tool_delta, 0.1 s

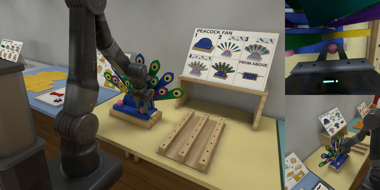R 14 463 879, 13 97 21, 85 0 -52, 34. Base. Camera 557, 1 40 92, 100 -3 0

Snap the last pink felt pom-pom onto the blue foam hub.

R501500504500500500466 B500500500
